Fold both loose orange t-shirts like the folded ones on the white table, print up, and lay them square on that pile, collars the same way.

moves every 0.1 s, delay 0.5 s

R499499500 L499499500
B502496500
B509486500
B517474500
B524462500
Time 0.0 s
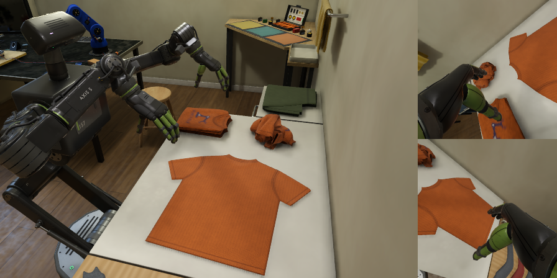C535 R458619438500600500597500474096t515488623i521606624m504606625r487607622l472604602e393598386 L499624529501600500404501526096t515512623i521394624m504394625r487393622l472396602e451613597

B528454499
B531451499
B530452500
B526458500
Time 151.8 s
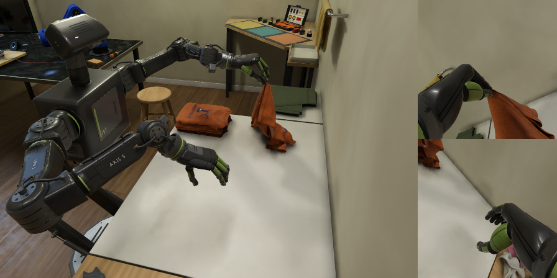C535 R496641412517599502598483510060t515509624i521584625m504584625r488585622l472587610e405617363 L548608512568572485430569516000t513461626i517446626m504450627r488453622l472451609e468606592

L491464480498505496500
L491466479498505497500
L490467478499505497500e502483484
L489469477499505496500
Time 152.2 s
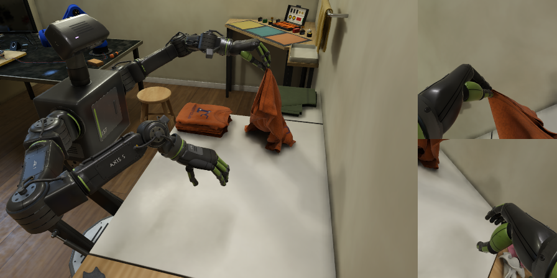C535 R496641412517599502598483510060t515509624i521584625m504584625r488585622l472587610e405617363 L547593506569569480433572519000t513461626i517446626m504450627r488453622l472451609e468600589

L488472476499505496500
L488475476499505497500
L488477475498506497500
L487479473498507497500
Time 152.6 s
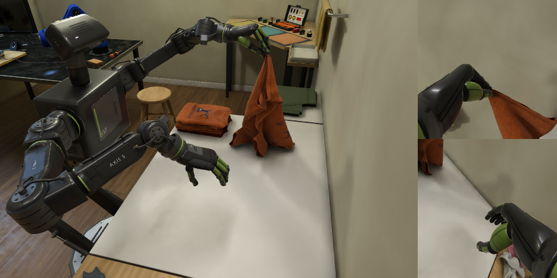C535 R496641412517599502598483510060t515509624i521584625m504584625r488585622l472587610e405617363 L544576497571565472439576523000t513461626i517446626m504450627r488453622l472451609e470593582

L485481472499507498500e502489483
L483483471499507498500e501488482
L484486472499506498500e501491483
L486489474499505498500e502494483
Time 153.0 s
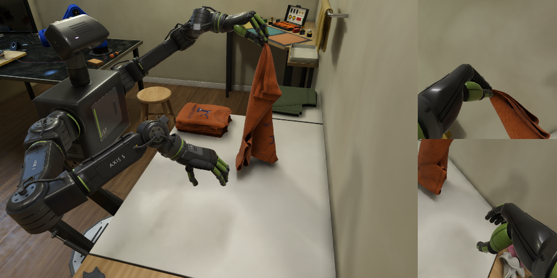C535 R496641412517599502598483510060t515509624i521584625m504584625r488585622l472587610e405617363 L540566487571562467444579526000t513461626i517446626m504450627r488453622l472451609e471588576

L489492480499504499500e502496487
L492495487499503499500e501497492
L495497495499502499500e501499496
hold
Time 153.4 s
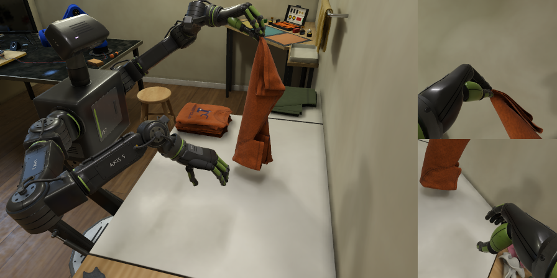C535 R496641412517599502598483510060t515509624i521584625m504584625r488585622l472587610e405617363 L534558474569559459449581530000t513461626i516446626m504450627r488453622l472451609e471584569

hold
hold
hold
hold
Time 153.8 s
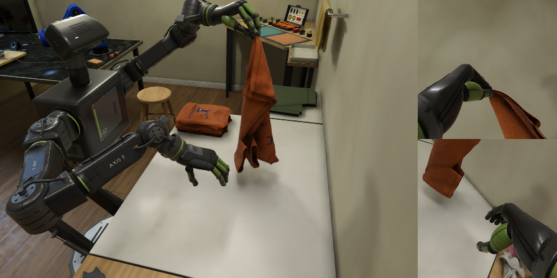C535 R496641412517599502598483510060t515509624i521584625m504584625r488585622l472587610e405617363 L529555465568558454452582532000t513461626i516446626m504450627r488453622l472451609e472582563

hold
L499499503
hold
hold
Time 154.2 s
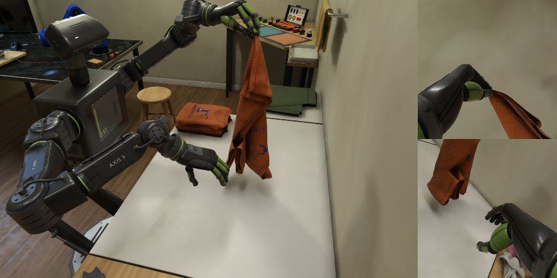C535 R496641412517599502598483510060t515509624i521584625m504584625r488585622l472587610e405617363 L529555464568557453453582532000t513461626i516446626m504450627r488453622l472451609e472582563

hold
hold
hold
hold
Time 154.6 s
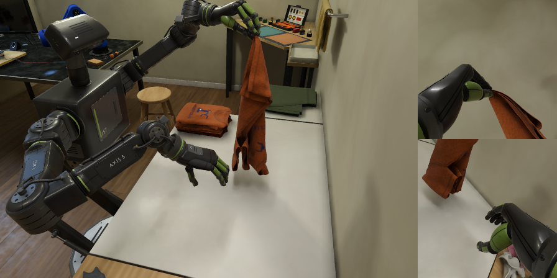C535 R496641412517599502598483510060t515509624i521584625m504584625r488585622l472587610e405617363 L529555465568557453453582532000t513461626i516446626m504450627r488453622l472451609e472582563

hold
hold
hold
hold
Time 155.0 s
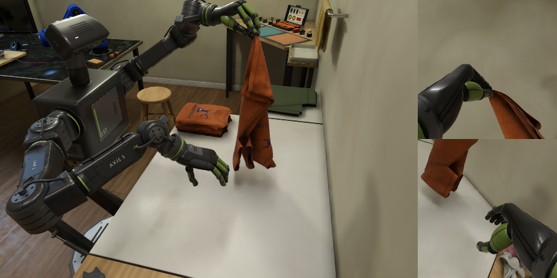C535 R496641412517599502598483510060t515509624i521584625m504584625r488585622l472587610e405617363 L529555465568557453453582532000t513461626i516446626m504450627r488453622l472451609e472582564

hold
hold
hold
hold
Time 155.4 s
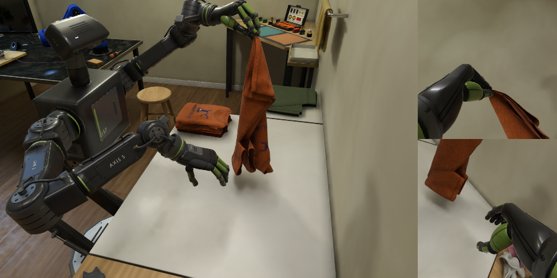C535 R496641412517599502598483510060t515509624i521584625m504584625r488585622l472587610e405617363 L529555465568557453453582532000t513461626i516446626m504450627r488453622l472451609e472582563

hold
hold
hold
hold
